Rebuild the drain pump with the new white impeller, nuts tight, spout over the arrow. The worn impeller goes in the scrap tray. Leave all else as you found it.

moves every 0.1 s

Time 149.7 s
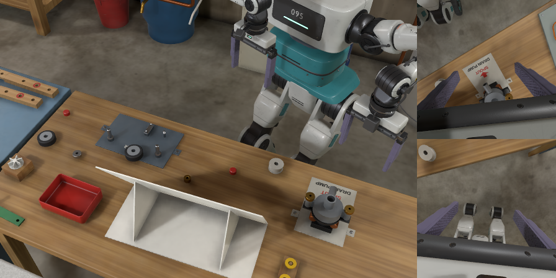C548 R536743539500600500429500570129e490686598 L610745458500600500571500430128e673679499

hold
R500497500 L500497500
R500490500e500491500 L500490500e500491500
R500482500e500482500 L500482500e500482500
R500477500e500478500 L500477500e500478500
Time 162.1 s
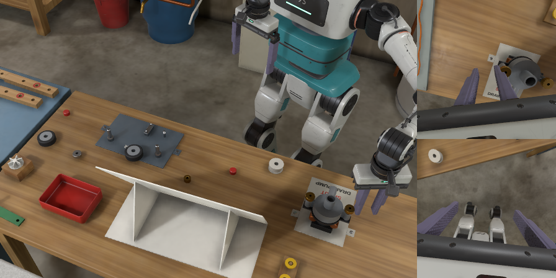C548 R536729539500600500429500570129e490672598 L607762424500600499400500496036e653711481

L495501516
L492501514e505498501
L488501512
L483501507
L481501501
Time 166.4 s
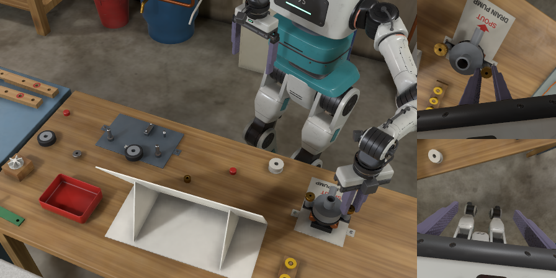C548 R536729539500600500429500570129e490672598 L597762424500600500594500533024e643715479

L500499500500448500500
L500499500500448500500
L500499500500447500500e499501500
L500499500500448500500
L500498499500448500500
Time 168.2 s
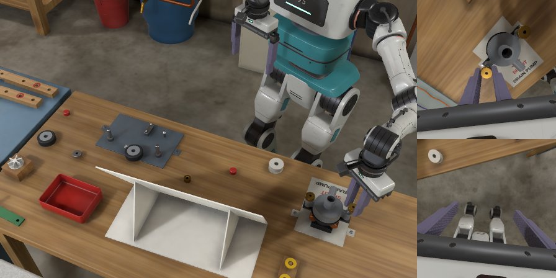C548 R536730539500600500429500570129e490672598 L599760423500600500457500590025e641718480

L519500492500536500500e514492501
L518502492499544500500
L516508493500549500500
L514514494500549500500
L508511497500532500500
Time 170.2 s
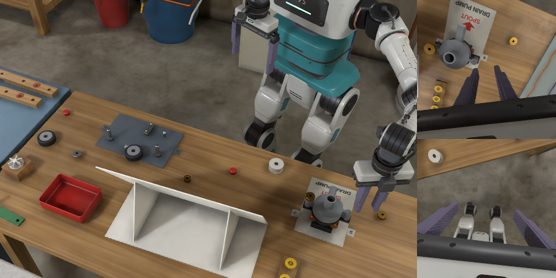C548 R536730539500600500429500570129e490672598 L604754421500600500600500498036e645712479

L476495510500556500500e491495498
L475498510500556500500e491494498
L475499511500556500500
L475500511500555500500
L475500511500555500500
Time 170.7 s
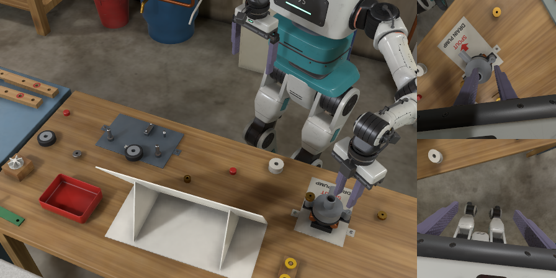C548 R536730539500600500429500570129e490672598 L590753427500600500546500411036e639710478

L474500510500556500500
L474500510500556500500
L475500510500555500500
L477502510500555500500
L480505508500556500500
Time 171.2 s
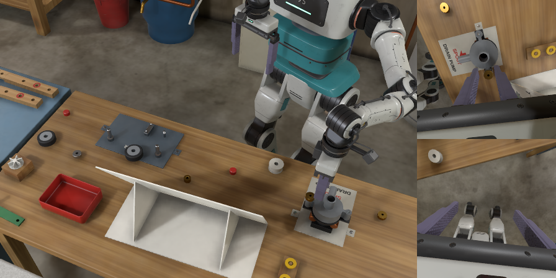C548 R536730539500600500429500570129e490672598 L578753432500600500453500412036e631709478

L486508506500556500500e496497500
L492510504500555500500
L497512501500555500500
L499513500501555500500
L500513500500554500500
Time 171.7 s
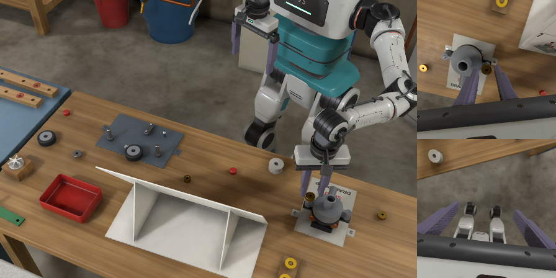C548 R536730539500600500429500570129e490672598 L572759434501600500400501509036e630709478

L500511500500550501500
L500509500500537501500
L500507500500524500500
L500504500500512500500
hold
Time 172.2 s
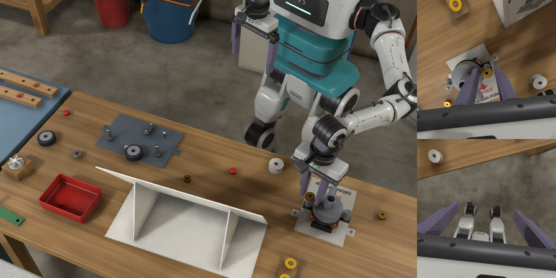C548 R536730539500600500429500570129e490672598 L572763434500600500424500564036e631711478

hold
L500499500500499500464
L500499500500498500500
L499500500500492500500
L499500500500485500500
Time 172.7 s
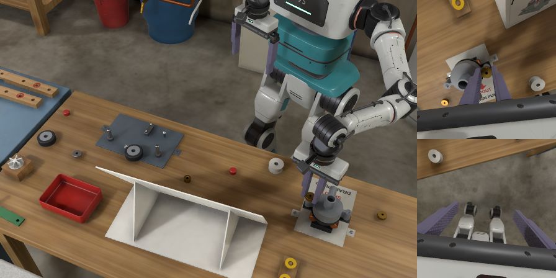C548 R536729539500600500429500570129e490672598 L572763435500600500418500558024e631711478

L500500500500476500500
L500500500500468500500
L500500500500464500500e500500500
L500500500500463500500
L500500500500464500500
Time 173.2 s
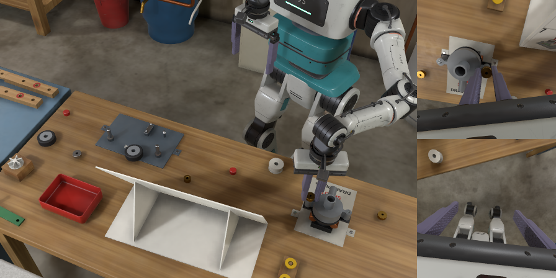C548 R536729539500600500429500570129e490672598 L572763435500600500400500505024e631712479

L500500500500467500500
L500500500500479500500
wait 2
L500500500500500500500
L500500500500500500512
hold
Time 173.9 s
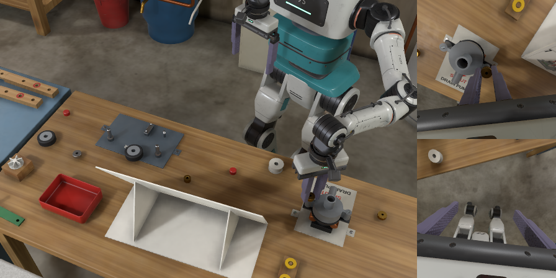C548 R536730539500600500429500570129e490672598 L572763435500600500404500473024e631712479

L500500500500502500500
L500500500500508500500
L500500500500513500500
L500500500500514500500
L499500500500513500500
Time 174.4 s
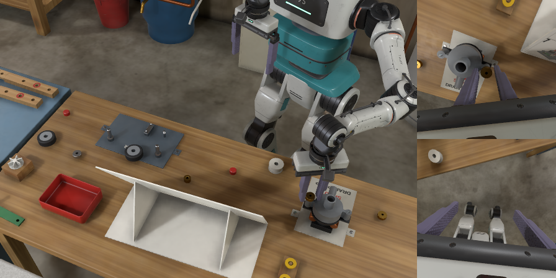C548 R536730539500600500429500570129e490672598 L572763435500600500400500492036e631712479

L495500500500508500500
L492500501
L494500505
L495500511
L492500513
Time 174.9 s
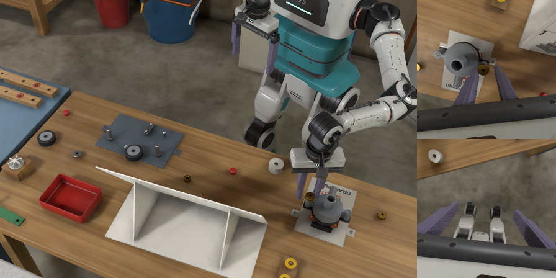C548 R536729539500600500429500570129e490672598 L571763436501600500400501496037e630712479

L488500511
L483499508
L479499502
L480499493
L489500488
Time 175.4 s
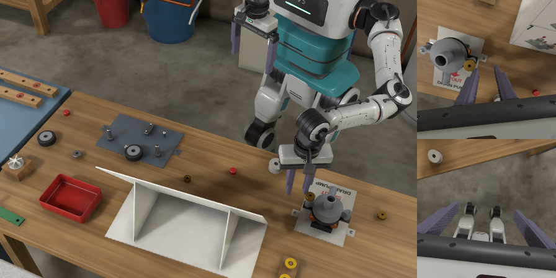C548 R536730539500600500429500570129e490672598 L563763439500600501400500496036e625712479

L496500485
L501500483
L503500483
L504500484
L507500486
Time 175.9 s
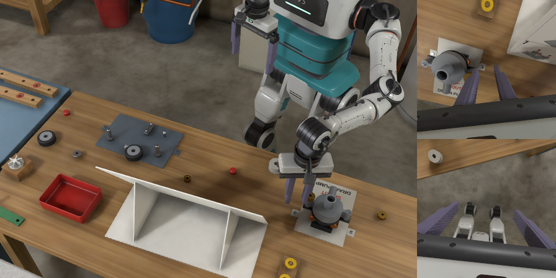C548 R536730539500600500429500570129e490672598 L562763432499600501400499497035e618710480

L512500489
L516500493
L519500498
L517501506
L512501512e519502498
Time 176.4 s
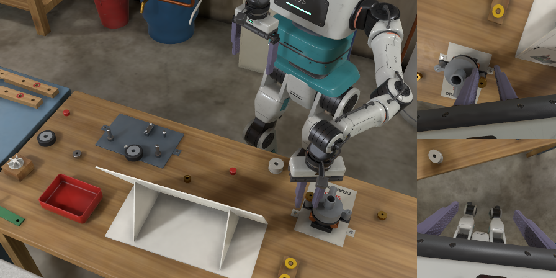C548 R536730539500600500429500570129e490672598 L569763429499600499400499496036e624710479

L506501517
L499501518
L496500517
L495500516
L492500514
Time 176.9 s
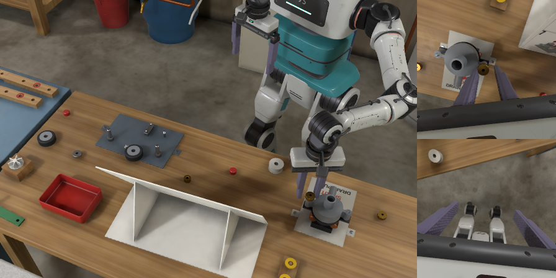C548 R536729539500600500429500570129e490672598 L571763437501600499400501496037e630712479

L488500511
L483499508
L479499502
L481499493
L489500488
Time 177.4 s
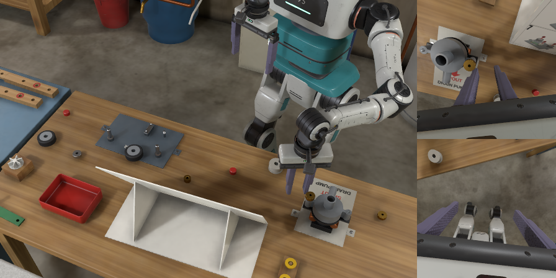C548 R536730539500600500429500570129e490672598 L563763439500600501400500496036e625711479

L496500484
L501500483
L503500484
L504500484
L507500486
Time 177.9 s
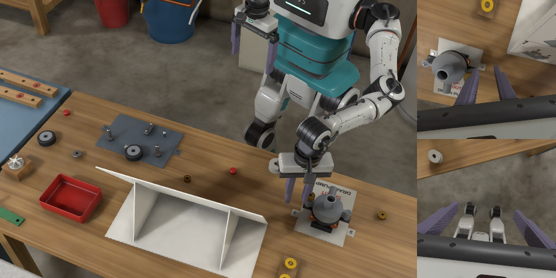C548 R536730539500600500429500570129e490672598 L562762432499600501400499497035e619709480

L512500489
L516500493
L519500498
L516500506
L512500512
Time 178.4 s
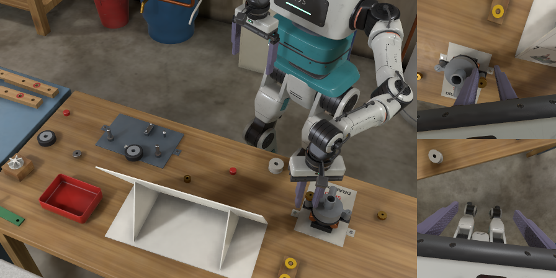C548 R536730539500600500429500570129e490672598 L569762429500600498400499496036e624709479

L506500517
L500500518502501500500
L501500511501506500500
L505501505501514500500
L505501502501530500500
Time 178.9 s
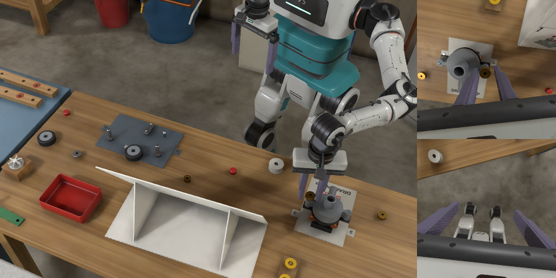C548 R536730539500600500429500570129e490672598 L572762435500600500401500514036e630711479

L503500500501542500500
L500499500500529500500
L500500500500510500500
hold
L500500500
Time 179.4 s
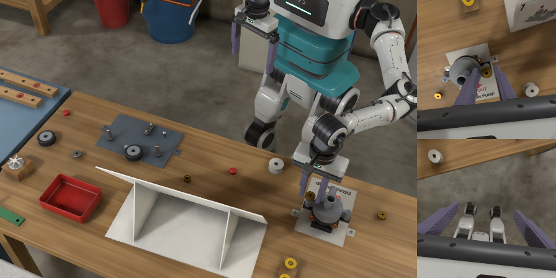C548 R536730539500600500429500570129e490672598 L572762435500600500412500547036e631711478

L500500500500500500464
hold
L500500500500498500500
L500500500500492500500
L500500500500484500500
